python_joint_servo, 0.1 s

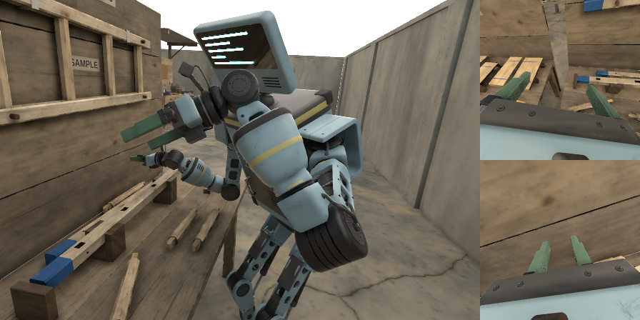R joints 16 11 31 129 -22 -48 35, 420 -583 245, 66 -74 -10, -75 -66 -4, 41. L joints 93 45 -26 122 -119 87 8, 551 218 506, 80 -37 -46, -55 -77 -33, 110. Torso joints 411. Base. Camera 662 749 620, -51 -82 -27, -85 52 6
right.servo_j([0.271, 0.197, 0.538, 2.244, -0.388, -0.843, 0.619])
right.gripper.move(0.041)
left.servo_j([1.620, 0.792, -0.457, 2.136, -2.084, 1.515, 0.144])
left.gripper.move(0.110)
torso.move(0.411)
base.move(0.000, 0.000, 0.000)

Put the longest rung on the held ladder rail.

right.servo_j([0.414, 0.159, 0.582, 2.197, -0.319, -1.112, 0.673])
left.servo_j([1.618, 0.792, -0.457, 2.136, -2.084, 1.514, 0.144])
